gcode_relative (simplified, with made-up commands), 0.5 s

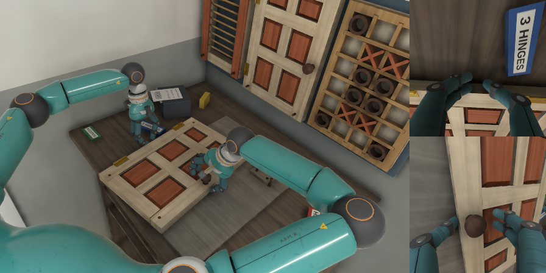R 487 -166 45, 19 39 -90, 40 81 43, 59, tips 0 -41 146, 12 35 147, -12 34 146. L 615 66 36, -9 -19 -98, 90 -44 0, 18, tips 0 18 146, 12 -17 147, -12 -18 146. Base. Camera -128 -286 742, 75 16 -65, 25 -97 6

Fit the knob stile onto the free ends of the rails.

T1 G91 G1 X2.3 Y5.4 Z0.4 A0.6 B-0.1 C0.4 S47.2
T1 M100 (thumb) 0.0 6.4 -1.6
T2 G91 G1 X-1.7 Y-4.9 Z0.4 A-0.5 B0.2 C-0.5 S18.2
T2 M100 (middle) 0.0 1.0 0.1
